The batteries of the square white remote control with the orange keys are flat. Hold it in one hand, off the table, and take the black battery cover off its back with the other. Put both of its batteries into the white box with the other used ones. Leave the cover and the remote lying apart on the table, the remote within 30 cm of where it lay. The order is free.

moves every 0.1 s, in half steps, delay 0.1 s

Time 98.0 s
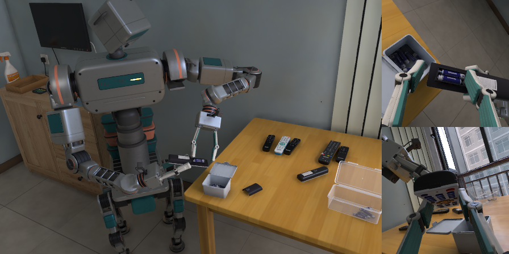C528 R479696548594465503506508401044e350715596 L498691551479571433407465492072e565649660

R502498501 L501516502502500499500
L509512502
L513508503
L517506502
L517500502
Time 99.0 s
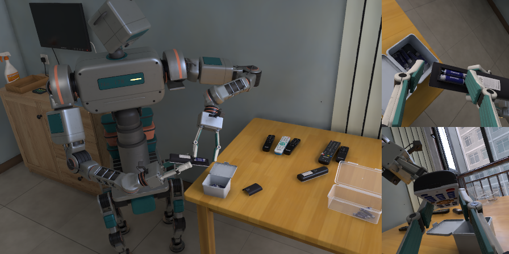C528 R480695549594465503507508401044e350715596 L500691552479572434407465492073e565648662

L493492498
L489494497
L489488499
L495478497501498502500
L501468498508492508500
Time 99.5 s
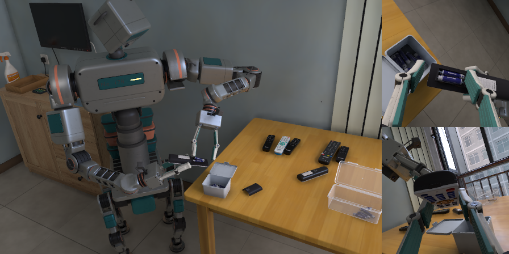C528 R479695548594465503507508401044e350715596 L499689551480572433407465491072e565649660

L503464495519484518500
L500466494537468529500
L496470493550454540500e488504420
L490476494562442545500
L487482497566436544500
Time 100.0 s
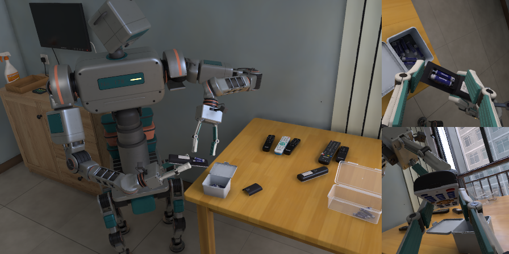C528 R479695548594465503506508401044e350715596 L499683550478580444417454467072e565649653

L483490498569432541500
L481496497572428534500
L479504498572426528500
L479508498572424522500
L479516500573422515500
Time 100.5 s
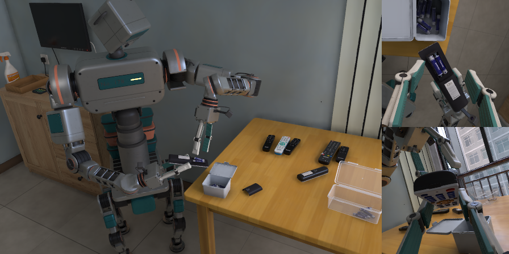C528 R479695548594465503506508401044e350715596 L496681550474593475458466416072e559650633

L479518500569424510500
L481518499559436504500
L483516498546450500500
L490510501529468498500
hold
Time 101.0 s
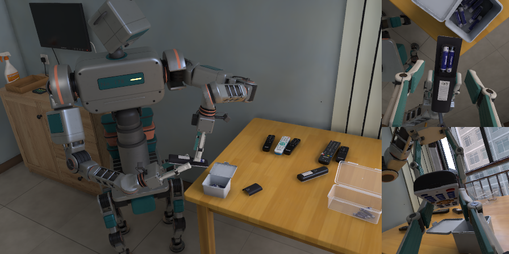C528 R479695548594465503506508401044e350715596 L492685549474596503502504400072e551648617

hold
L500500500
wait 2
L500500500500500500460
L500500500500500500460
L500500500500500500460
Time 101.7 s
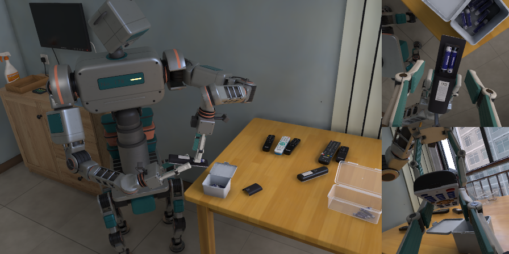C528 R479695548594465503506508401044e350715596 L492685549474596506507508401072e550648614

hold
L500500500500500500465
hold
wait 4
L500502500
L498506501
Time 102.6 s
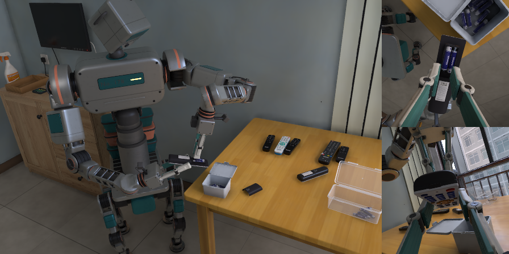C528 R479695548594465503506508401044e350715596 L492685549474596506507508401019e550648614

L496514501
L495520504500502500500
L495524504
L495522504
L496516501
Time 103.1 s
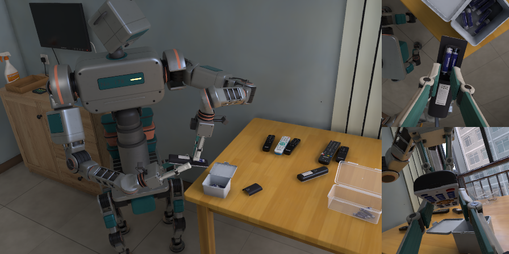C528 R479695548594465503506508401044e350715596 L491688550474596506506508400019e550649615

hold
hold
hold
L500502500500500500480
hold
hold
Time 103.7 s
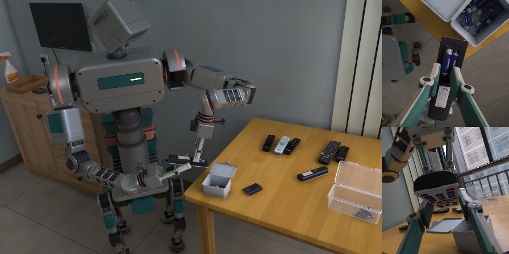C528 R479696548594466503506508401044e350715596 L491689550474596506506508400019e550650615

hold
R500498500
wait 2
L500498500
L502492499
L504486501
L508476500
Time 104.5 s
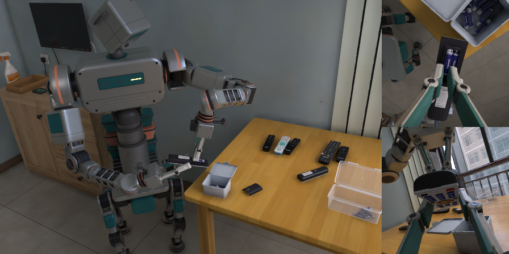C528 R479695548594465503507508401044e350715596 L491689550474596506506508400009e550650615

L512464499
L512458497
L510458497
L508468498
hold
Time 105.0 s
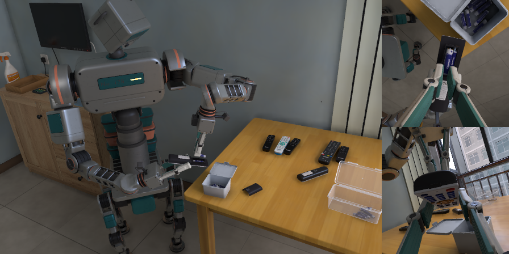C528 R479695548594465503506508401044e350715596 L493683549474596506506508400009e550646615

hold
hold
hold
L513504494499508504500
L529512486499518511500
L553526473499530519500
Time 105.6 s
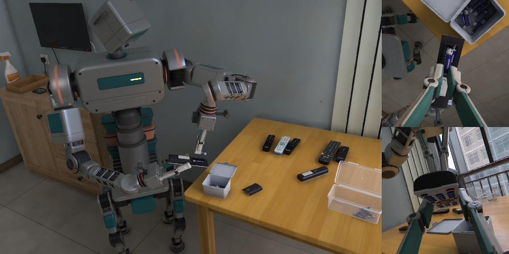C528 R479695548594465503506508401044e350715596 L493681549474596506505508400009e550645614

L569544464499540525500
L573566463497540528500
L568584467496536524500
L553582475495528518500
L536566482495520514500
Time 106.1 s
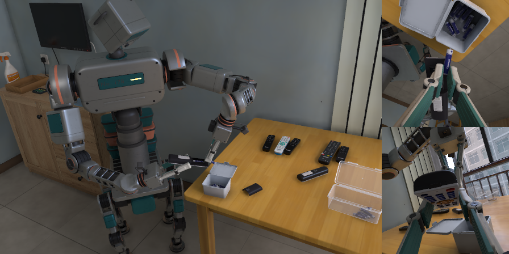C528 R479695548594465503506508401044e350715596 L505690543461591514481506402009e550646615

L522540490
L511522495
hold
hold
hold
